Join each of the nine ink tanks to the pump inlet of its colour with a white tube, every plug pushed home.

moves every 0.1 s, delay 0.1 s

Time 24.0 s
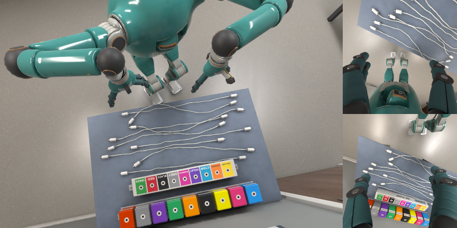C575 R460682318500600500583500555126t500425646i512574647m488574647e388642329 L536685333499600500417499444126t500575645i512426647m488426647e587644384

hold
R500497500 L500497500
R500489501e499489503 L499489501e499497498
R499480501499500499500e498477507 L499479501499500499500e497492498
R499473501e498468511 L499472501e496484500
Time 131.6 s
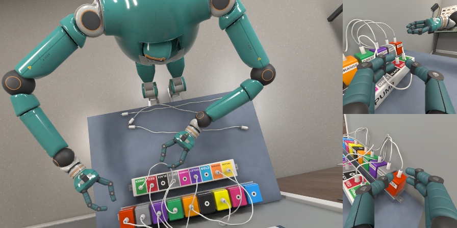C575 R441707223571515431439464430024t500479645i512520646m488520647e368665323 L496719259432507427428515568022t500520645i512481646m488481646e593691343

R503498529499499519500 L524489521505512491500
R504501529501498519500 L525491522506511490500
R505500529501497519500 L525490522506510490500
R505500529502496518500 L525490522506509489500
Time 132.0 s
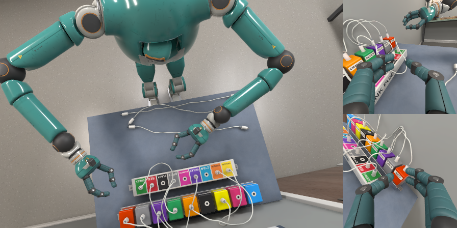C575 R441706235565533431452447430024t500479645i512520646m488520647e361662332 L506715269423522440443519580023t500521645i512480647m488480647e605680350

R505501528503495517500 L525492522506509489500
R505501527505494517500 L525493521506508489500
R506503527506494517500 L526495521507507488500e513472515
R505503527506493516500 L526495521507506487500e511468514
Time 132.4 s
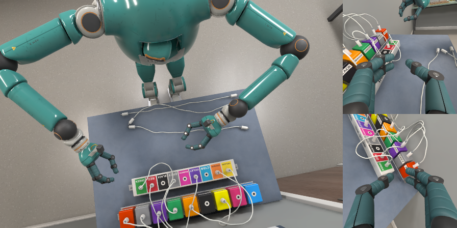C575 R443707247558551437473439425024t500479645i512520646m488520647e359654335 L517712279421540453457519588024t500521645i512480647m488480647e613670358

R505505527506492516500 L526497522507506487500e509472514
R506505527506490515500 L526499521507505487500
R506506527507490515500 L526500521507504487500
R505506526506490514500 L526500521507503487500
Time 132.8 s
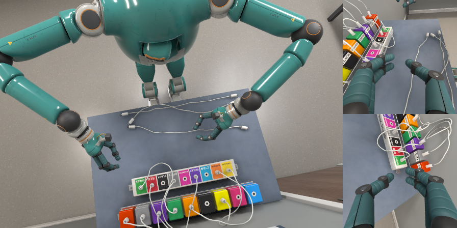C575 R445709259551569448496442419024t500479645i512520646m488520647e359648336 L528711288427559464468517593024t500521645i512480647m488480647e617657365

R505508526506489514500 L525502521508503487500
R506509526507488514500 L525504520508502486500
R506509525507488513500 L525506520507501486500
R506510525506488513500 L526508520507500486500
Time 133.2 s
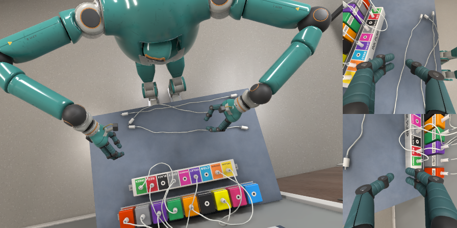C575 R447712271542583463521451415024t500479645i512520646m488520647e361647333 L540712298439575474474512596024t500521645i512480647m488480647e619649370

R506511525505488513500 L526509520507500487500
R506512524505488513500 L525510519507499487500
R506513524505487513500 L524511519508499486500
R506513524505487512500e513503484 L524512519508498486500
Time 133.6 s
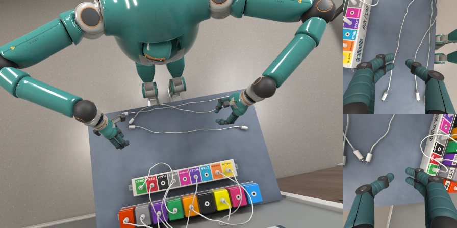C575 R449717282530592476544464418024t500479645i512520646m488520647e364649328 L551716307456588482476507597024t500521645i512480647m488480647e620646375

R506514524506487512500 L524512518507498486500
R506514523505487512500 L524513519507498486500
R505514523505486512500 L524514519507497486500e501495503
R504515523505486512500 L523515519507496486500
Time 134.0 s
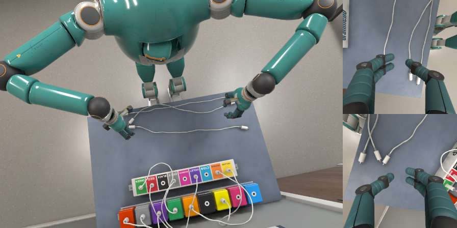C575 R451723293516598487565480427024t500479645i512520646m488520647e370651321 L562721315475596491474502596024t500521645i512480647m488480647e621644377

R504516523505486511500 L521516519507497487500
R504517522504488510500 L519519520506497488500
R503518520504490508500 L515521519505497490500
R501518516503492506500 L509521516503498492500
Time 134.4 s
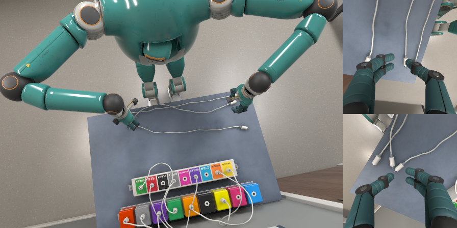C575 R452729303502600496580496441024t500479645i512520646m488520647e378656314 L572728324494600500469498595024t500521645i512480647m488480647e621644377

R499517512502495504500 L502519512502499495500
R499513509 L499515508
R499508506 L499510505501500499500
R499504503500499500500
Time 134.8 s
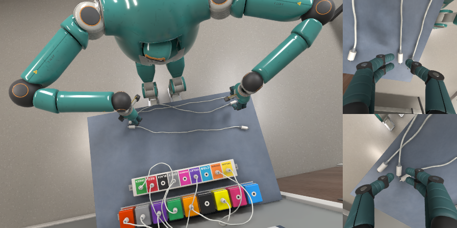C575 R452736308495600499585503447024t500479645i512520646m488520647e382660311 L574736329502600503467497594024t500521645i512480647m488480647e621647376

hold
R500500500500500500500
hold
R500501500 L500501500
R500507500 L500503499500501500500
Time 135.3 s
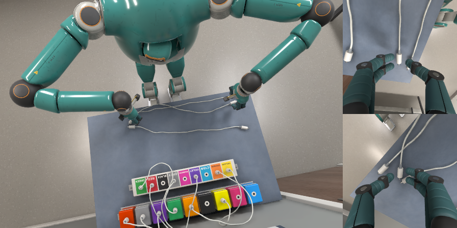C575 R452737309495600499585503448024t500479645i512520646m488520647e382661311 L574737330502600504467497594024t500521645i512480647m488480647e621647375

R500512500 L500505499500502500500
R501515499 L500509499500504500500
R501515499500501500500e503506498 L500512500500505500500
R500512500 L500514500500504500500
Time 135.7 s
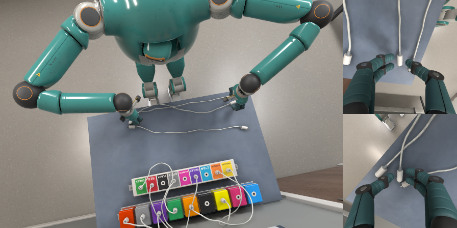C575 R452742309495600499585503448024t500479645i512520646m488520647e382663311 L574740329502600504471497596024t500521645i512480647m488480647e621649375

R500508500 L500513500500503500500
L500510500
L500507500
Ri500501501
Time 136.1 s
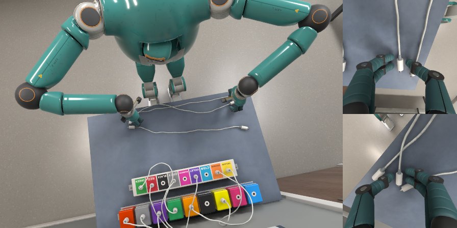C575 R452745309495600499585503447024t500479645i512519646m488520646e383665311 L574745329503600504474497597023t500521645i512481646m488480647e620651373

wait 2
R499501501t500505500i500497501m500495500 Lt500496500i500504501m500505500
Ri500496501 L500502502
R498502501t500505500m500495500 Lt500496500m500505500
Rt500505500i500495500m500495500 Lt500496500i500505500m500505500
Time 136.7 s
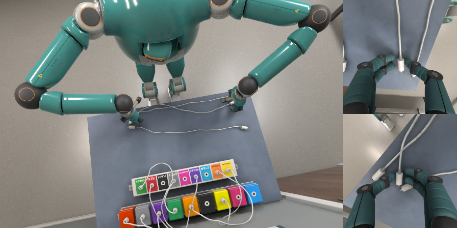C575 R452745309496600498585503447019t500482645i512518647m488517647e383665311 L574745329503600503474498597018t500518645i512482647m488483647e620651373

Rt500505500i500495500m500495500 Lt500496500i500505500m500505500
Rt500505500i500495500m500495500 Lt500496500i500505500m500505500
Rt500499500i500495500m500500499 Lt500501500i500505500m500501500
Ri500495500 Lt500501500i500505500
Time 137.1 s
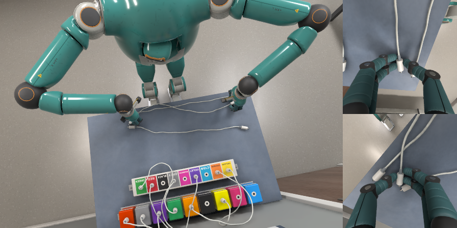C575 R452745309496600499585503447010t500486646i512514647m488513647e382665311 L574745329502600503474498597011t500515646i512486646m488487647e620651373

Rt500502499i500499500m500499499 Li500505500
Rt500510497i500497499m500494499 Lt500498500i500500499m500502500
Rt500517493i500492496m500488496 Lt500491497i500504499m500506498
Rt500519491i500488495m500485494 Lt500485493i500508496m500511495
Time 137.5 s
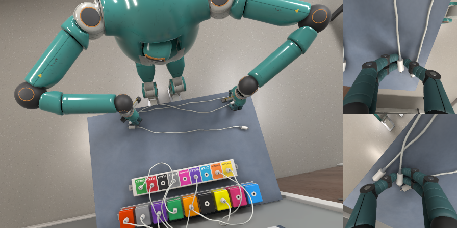C575 R452745309496600499585503447009t500486646i512512646m488513646e382665311 L574745329502600503474498597011t500516646i512489646m488488647e620651373

Ri500487495 Lt500482492i500513495m500515494
Lt500483492
R500501500 Li500513495
R500498499 L499498500
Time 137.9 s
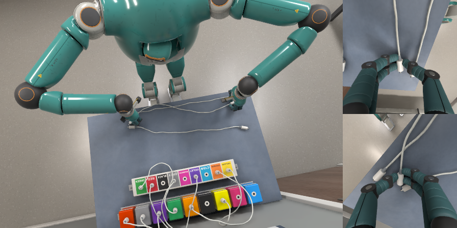C575 R452745309496600499585503447007t500489645i512512646m488513646e382665311 L574745329503600503474498597007t500513645i512489646m488488646e620652373

R501494497501500500500 L499493498
R503490494501501498500 L499486493499499500500
R504487492502502496500 L499481490498497501500
R505483490504503493500 L499477486497494501500e500487503
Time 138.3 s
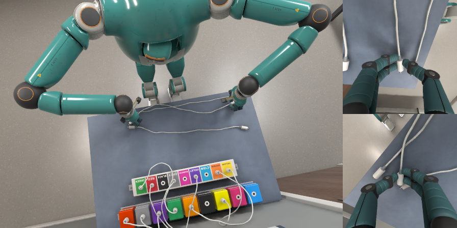C575 R453743308496600500584503447007t500489645i512511646m488513646e382663311 L574742328503600503474498596007t500513645i512490646m488489647e620650373

R506481488506505490500 L500474484494492502500
R507481487506507486500 L501473482491492503500
R508483488506508484500 L501476482488493503500
R509481488506509483500 L502474481486493504500
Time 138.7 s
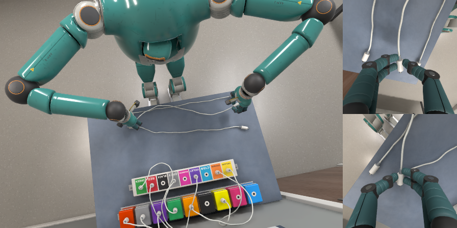C575 R456735303511599507580495441007t500489645i512511646m488513646e378659314 L574732321500600495464505593007t500513645i512490646m488489647e621645376

R510482488505509483500 L502475481486494505500
R511483489505509483500 L503476481486495506500
R511484489505510484500 L503476481486496506500
R511484489504510484500 L503476480487496506500
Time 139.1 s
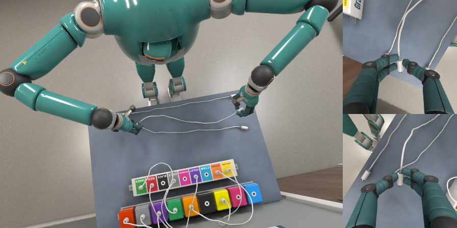C575 R461727299536593512569482430007t500489645i512511646m488513646e371657320 L574720313495596474455521587007t500513645i512490646m488488647e622641384

R511484489504510483500 L503477479487496507500
R511485489504510483500 L503478478486496507500
R512485489504510484500 L503479478486496508500
R513486489504511484500 L504480476487497508500
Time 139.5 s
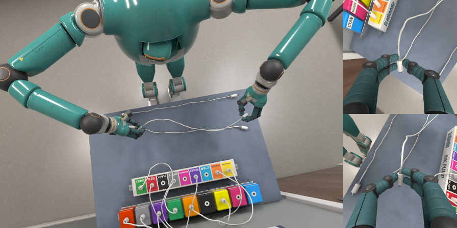C575 R466720294559580511552472419007t500489645i512511646m488513646e367658324 L576710303488588455447533578007t500513645i512490646m488488647e622639390

R514487488504511484500 L504482475487497508500
R515489487503512484500 L503484473487497509500
R515490487503512485500e498508502 L504486472487497510500
R516492487504512485500e499510501 L504488472488497510500
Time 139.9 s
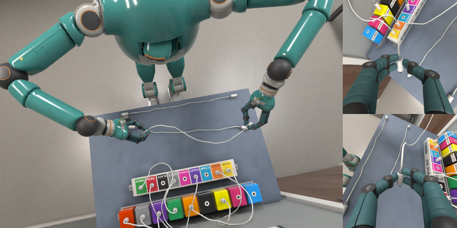C575 R472714289577564503531468410007t500489645i512511646m488513646e365662326 L577702292480576438439540569007t500513645i512490646m488488647e622638392

R516494487504512485500 L504489471488497510500
R517495486503513485500 L504489470488498510500
R517498486504513486500 L503493470489498511500e499506486
R517499485504514486500 L503494469489498511500
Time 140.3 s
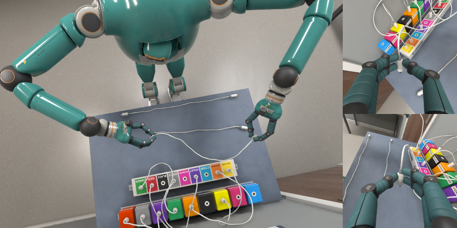C575 R480711283589546491507469405007t500489645i512511646m488513646e365667326 L578697279472560425431542559007t500513645i512490646m488489647e623641389

R517501485503514487500 L503495468489498512500
R517503485503514487500 L504497468490497512500
R518504485503515487500 L504497468491497512500
R518505485503516488500 L504499468491498512500
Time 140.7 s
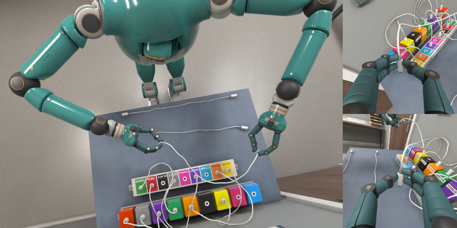C575 R487710276592528475482475405007t500489645i512511646m488513646e369675325 L579694266466543416422538550007t500513645i512490646m488489647e622646382

R517505485503517489500 L504499467491498513500
R517506485503517490500 L504501467491497513500
R517508485502517491500 L504502467491497513500
R517508485502518492500 L505505468492497513500
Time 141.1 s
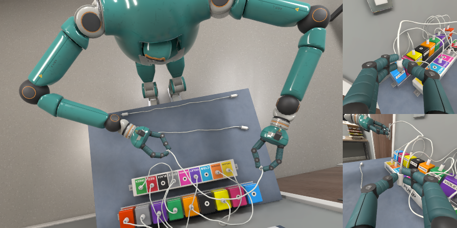C575 R495712269588515454456485411007t500489645i512511646m488513646e376679319 L580694252463525411415528544007t500513645i512490646m488489647e620654372

R516508485502519493500 L504505468492498513500
R516508485501519494500 L503510469493498512500
R517508484500519496500 L502515472495498510500
R517508484499520497500 L501523481496498507500
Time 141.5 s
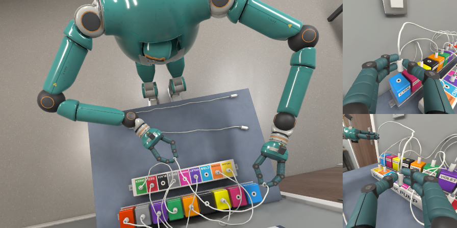C575 R502715262574507433433493426007t500489645i512511646m488513646e388688314 L582696238462507408409516538007t500513645i512490646m488488647e615664360

R516508484498520498500 L499528489497498505500
R515510484497520500500 L495531494
R513509483497519501500 L488527494
R511510482497517501500 L479519492
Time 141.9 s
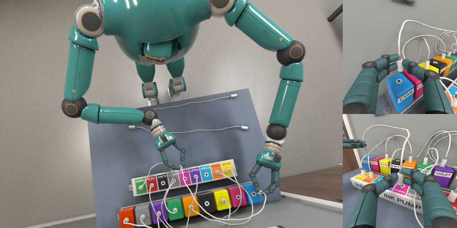C575 R509719255551504414415494449007t500489645i512511646m488513646e406699311 L581707232464500407407510536007t500513645i512490646m488488647e609674353

R510511482497515501500e538512500 L473511490
R508510484498511501500 L474504490
R505509486499507501500 L477502492e491505491
R503506489 L483500494e493502493
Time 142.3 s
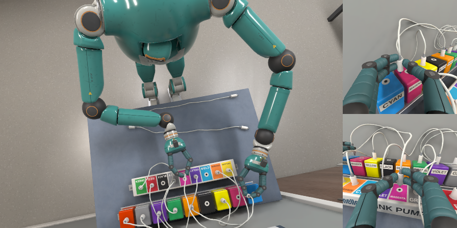C575 R513723247532501405406491468007t500489645i512511646m488513646e422705312 L572713228464500407407510536007t500513645i512490646m488489647e604681349

R502505493 L488500496
R501502496500500500500 L495500498
hold
R500500500
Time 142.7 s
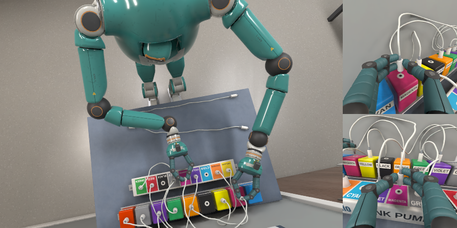C575 R514725244529500404405490471007t500489645i512511646m488513646e425706312 L566713226464500407407510536007t500513645i512490646m488488647e602682347

hold
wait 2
R500502501
R501503501
R501505501 L500501500
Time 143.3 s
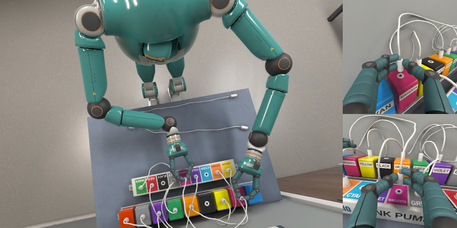C575 R514726244529500404405490471007t500489645i512511646m488513646e425706312 L566713226464500407407510536007t500513645i512490646m488488647e602682347

R501506501 L500503500499500499500
R500506501 L499504500499500498500
R500505500 L499504500499500498500
R500504500 L500504500
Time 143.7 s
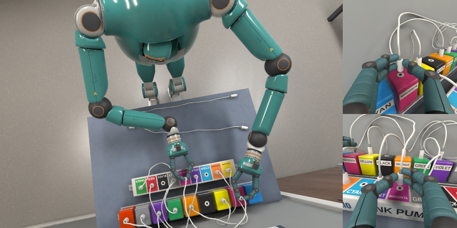C575 R514728244529500404405490471007t500489645i512511646m488513646e426707313 L566714226464500407407512536007t500513645i512490646m488488647e601683347

R500505500 L501505500
R499505500 L501505500
R499506500 L500506500
R500508501501500500500 L500509500
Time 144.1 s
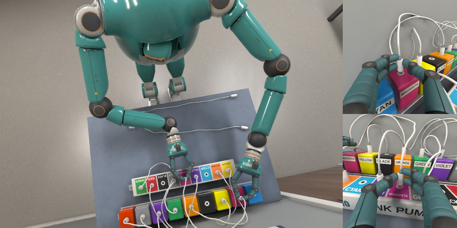C575 R514730244529500404405490471007t500489645i512512646m488513646e426708313 L567716226464500407407513535007t500513645i512490646m488489647e601683347

R500510501 L500510500501500499500
R500509500 L500509500502500499500
hold
hold
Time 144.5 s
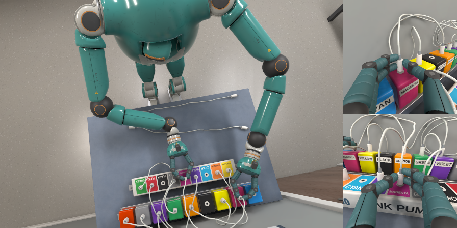C575 R514731244529500404405490471006t500489645i512511646m488513646e427709314 L566717227464500407407513535007t500513645i512490646m488488647e600684346

hold
R500506499t500521489i500484493m500482492 L500508500t500480490i500516493m500518492
R500506500502500501500m500481492 L501509500t500479489m500519491
R500508500t500522488i500483492 L501511500i500517492
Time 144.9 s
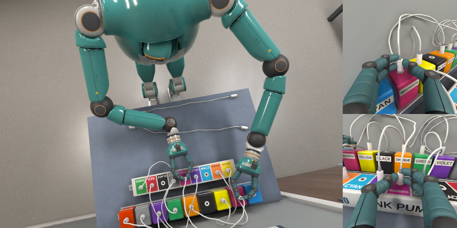C575 R514732244529500404405490471006t500489645i512511646m488513646e427709314 L566717227464500407407513535006t500513645i512490646m488488647e600684346

R499510500 L500513500
R499512500 L501515500503500499500t500479489
R499513500503500501500e500500500 L501513500
R499514500
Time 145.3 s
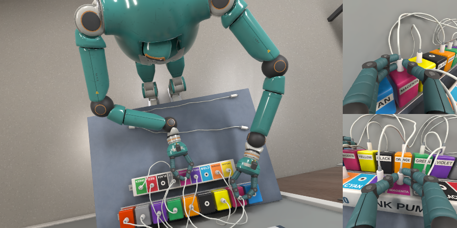C575 R514732244529500404405490471006t500490644i512512646m488513647e427709314 L566718227464500407407513536006t500512645i512490646m488489647e599685346

R499512500
R499507500501500500500 L500507500502500500500
R499502499 L500502499501500500500
R500501499501500500500 L500501499
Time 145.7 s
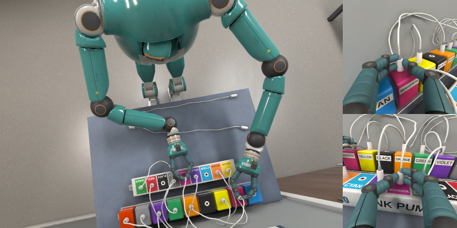C575 R514732244529500404405490471005t500490644i512512646m488513647e427709314 L566718227464500407407512536006t500512645i512490646m488488647e599685346

R500501499
hold
L500501500500500500500
Rt500520489 Li500516492
Rt500514493i500489495m500487494 Lt500485493i500510495m500512494
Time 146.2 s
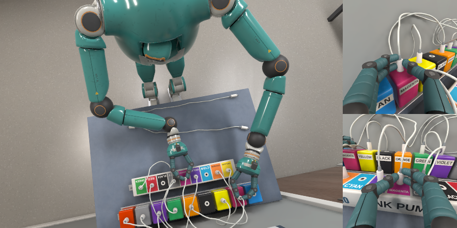C575 R514732244529501404405490471005t500490644i512512646m488513647e427709314 L566718226464500407407513536006t500512645i512490646m488489647e600685347

R500500500t500500498i500500498m500498498 L500500500t500498498i500499499m500501498
Rt500491501i500507500m500506500 Lt500507501i500491501m500493500
Rt500489501i500508501m500507500 Lt500509501i500490501m500492500
R499500503t500490501i500509501m500507500 L501500502t500509501m500492501
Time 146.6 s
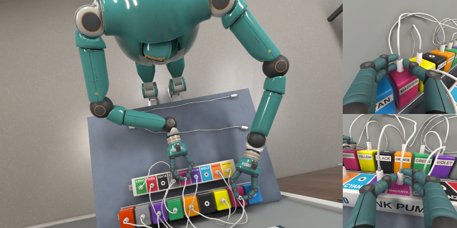C575 R514732244529501404405490471013t500485644i512515646m488515646e426708314 L566718226464500407407513536013t500516645i512485646m488485646e600685347

R498500506t500495501i500504501 L502500506t500507500i500496500m500496500
R496500510t500499500m500501500 L504500510t500504500i500499500m500499500
R496498514499499500500t500501500 L505498513
R495495518499497500500i500499500e487499500 L506495516499500498500t500499500
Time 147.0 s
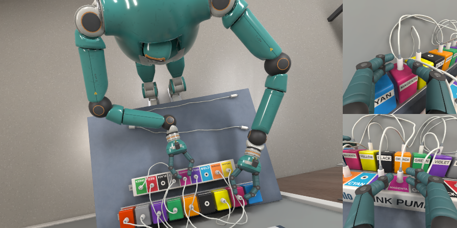C575 R513731247529501404405490471025t500478645i512521647m488521646e425709314 L568717229464500407407513536027t500524645i512480647m488480646e602684349

R494492519499495501500 L507493518498499496500t500498500
R494488518499492501500 L507491518497498494500t500497500
R493487517499488502500 L506489517497497491500
R492485516500485502500 L505487517497497488500
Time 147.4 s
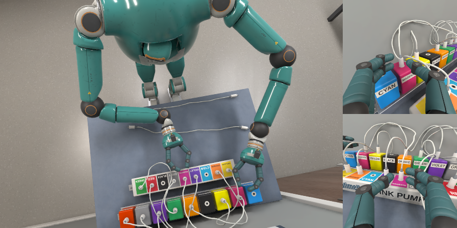C575 R511727255538500408408489462024t500479645i512520647m488520646e417708314 L571713237466500406408520533025t500522645i512480647m488480646e608684356

R491485516500482503500 L505487517497498485500e513492518
R489486515501481504500 L506488517499500484500e514483516
R487487514503482505500 L506489518501501484500
R486487513504482505500 L505491519504503484500
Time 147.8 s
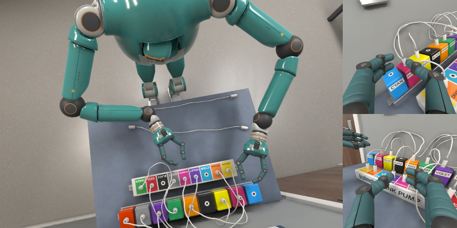C575 R507721262560503420421485440024t500479645i512520647m488520646e401698312 L573708244469504405414540531024t500521645i512480647m488480646e614681364

R485487513504482505500e465461500 L505491520506505485500
R483488512505482505500 L506492520507506486500
R483488512506482505500 L505494520507506487500
R483488512506483505500 L505494520508507487500
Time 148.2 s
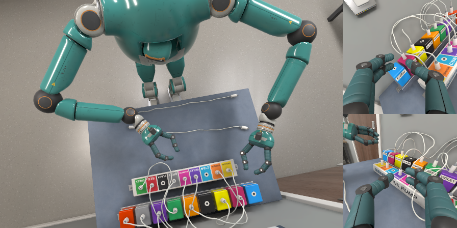C575 R500715268578513439441484421024t500479645i512520647m488520646e386682312 L575704253465520409427555540024t500521645i512480647m488480646e619668371

R483488511506483506500 L505495521508507488500
R483489511506483506500 L505496521508507488500
R483490510506483506500 L504498521509508488500
R482492511506483507500 L504499521509508488500
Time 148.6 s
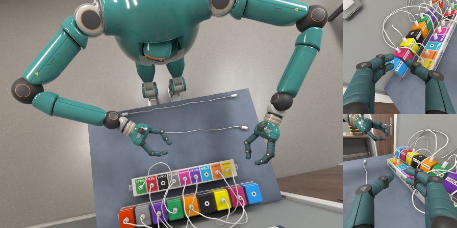C575 R493711274589525462464487408024t500479645i512520647m488520646e375670317 L577703262461537416442561554024t500521645i512480647m488480646e622656377

R481493512505483508500 L505501521509507489500
R481494512505483509500 L504501520509507489500
R482496512505484510500 L504503520509507488500
R482498512505485511500 L504504520509507488500
